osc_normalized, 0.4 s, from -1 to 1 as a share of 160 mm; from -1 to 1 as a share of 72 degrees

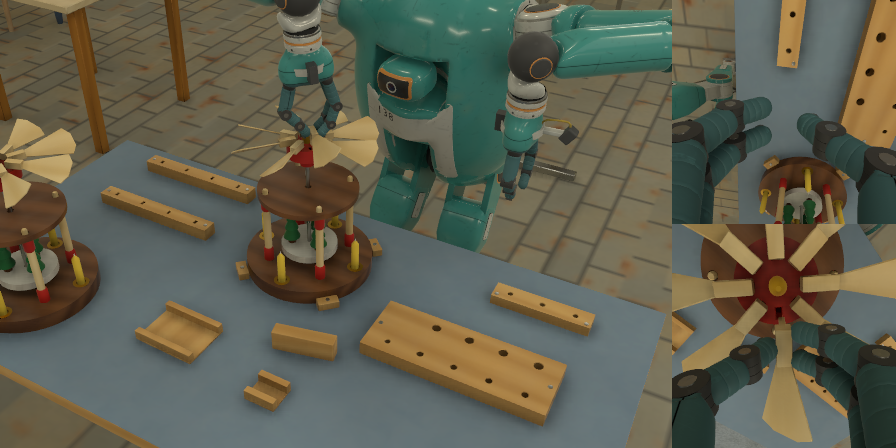R 474 -12 1079, -6 5 -100, -78 62 8, 8, tips 0 -13 145, 12 13 146, -12 12 146. L 369 315 1019, -9 -2 -100, 99 10 -9, 18, tips 0 18 145, 12 -17 146, -12 -16 146. Base. Camera 1414 628 1709, -68 -43 -59, -53 85 0

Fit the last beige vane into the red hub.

[-0.019, -0.033, -0.048, 0.002, -0.018, 0.022, 1.00, 0.000, 0.000, 0.000, 0.000, 0.000, 0.000, 0.000, 0.000, 0.000, 0.000, 0.000, 0.000, 0.000, 0.000, 0.000, 0.72, 0.000, 0.000, 0.000, 0.000, 0.000, 0.000, 0.000, 0.000, 0.000, 0.000, 0.000, 0.000]
